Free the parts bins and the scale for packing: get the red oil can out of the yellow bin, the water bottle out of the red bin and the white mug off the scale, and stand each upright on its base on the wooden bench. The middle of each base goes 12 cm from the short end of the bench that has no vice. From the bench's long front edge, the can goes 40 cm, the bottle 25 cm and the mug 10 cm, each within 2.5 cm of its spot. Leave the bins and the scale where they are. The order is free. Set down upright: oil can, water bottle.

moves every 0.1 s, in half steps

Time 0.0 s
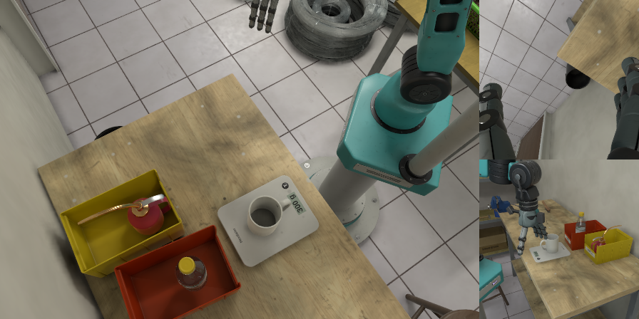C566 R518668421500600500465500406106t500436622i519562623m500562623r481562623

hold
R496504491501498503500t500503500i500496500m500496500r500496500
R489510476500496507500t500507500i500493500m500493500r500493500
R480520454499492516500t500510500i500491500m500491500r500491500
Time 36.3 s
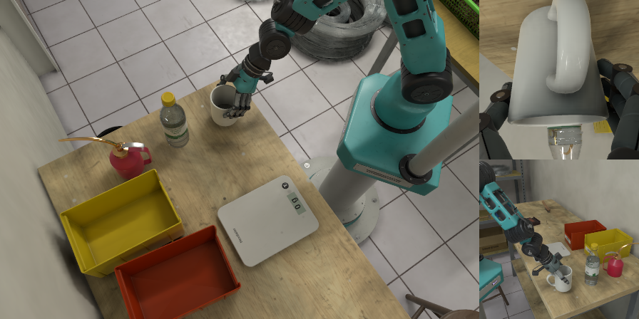C566 R494726391450583474544499410072t500454622i519539623m500541623r481538623

R497532508
R500518504
R500508500
hold
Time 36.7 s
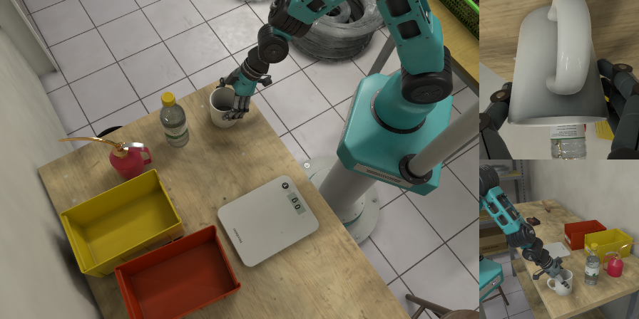C566 R493730392450583474544499410072t500454622i519539623m500541623r481538623

hold
R502504497t500511500i500494500m500494500r500495500
Rt500501500i500501500m500501500r500501500
R502502497t500500501
Rt500500501i500501500m500501500r500501500
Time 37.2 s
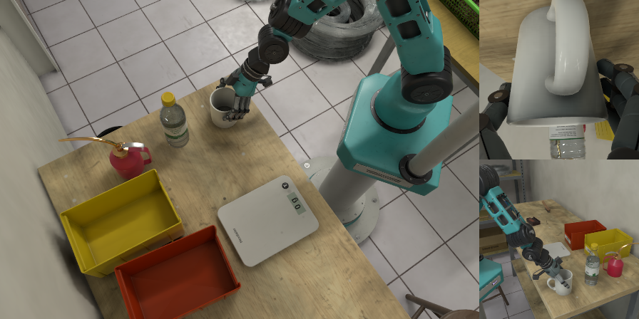C566 R493730392450583475544499410076t500451621i519540623m500542623r481539623

Ri500501500m500501500r500501500
Rt500499500i500502500m500502500r500502500
Rt500496499i500505500m500505500r500506500
Rt500494499i500509500m500508500r500510500
Rt500493500i500512500m500510500r500512500
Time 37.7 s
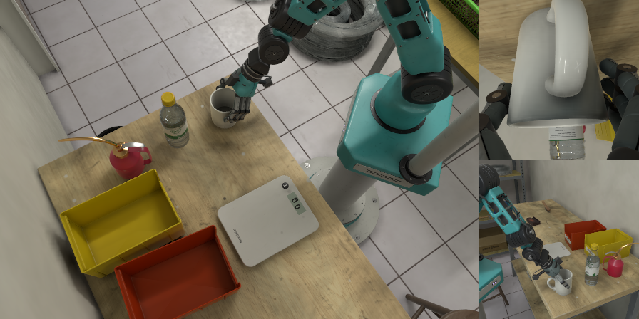C566 R493731392450583475544499410083t500449621i519545623m500547623r481545623

Rt500494501i500512500m500511500r500512500
Rt500498501i500499500m500498500r500499500
R505490503t500502500i500499500m500498500r500498500
R511476505t500499500i500501500m500501500r500501500
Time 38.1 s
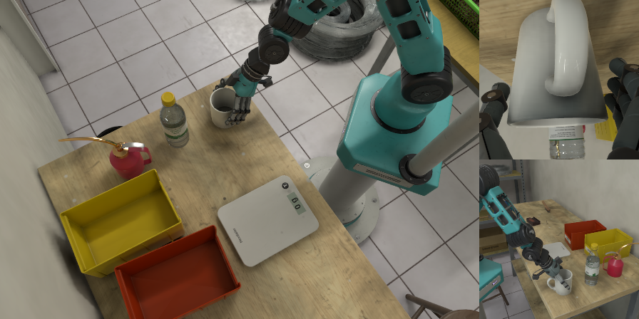C566 R494731392450583475544499410093t500444622i519551623m500553623r481552623

R518460509t500495500i500507500m500507500r500507500
R525446513t500492500i500510500m500507501r500510500
R533426519t500494500i500506500m500506500r500506500
R539412520t500495500i500505500m500505500r500505500
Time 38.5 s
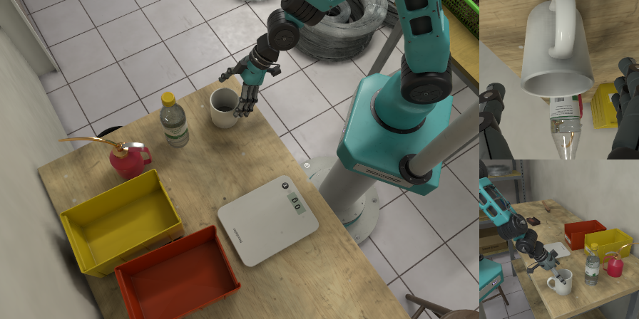C566 R499718394450583475544499410106t500438622i519560623m500560624r481560623

R541408521
R541408521t500499500m500501500
R539410520
R536418518
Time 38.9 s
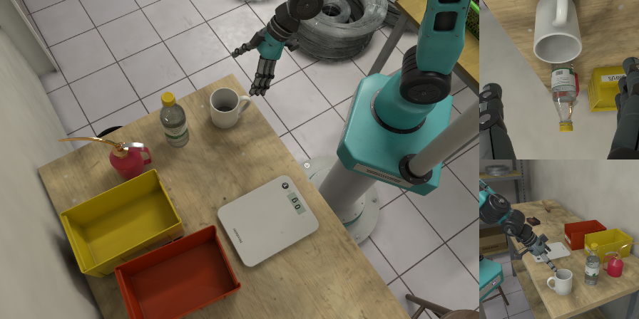C566 R508699399450583475544499410106t500436622i519563623m500563623r481563623

R528436516
R519456512
R508478505
hold
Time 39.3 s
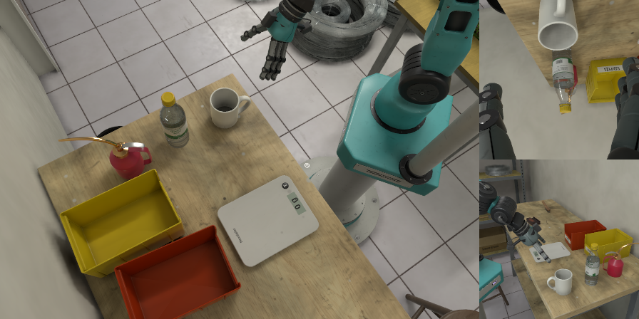C566 R512688401450583475543499410106t500436622i519563623m500563623r481563623

hold
hold
hold
R500500500
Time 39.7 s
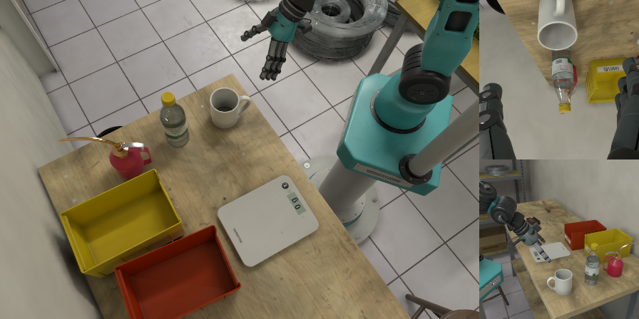C566 R512688401450583475544499410106t500436622i519563623m500563623r481563623

hold
hold
hold
hold
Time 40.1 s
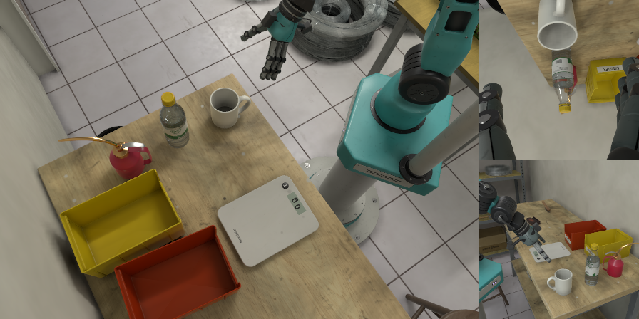C566 R512688401450583475544499410106t500436622i519563623m500563623r481563623

done
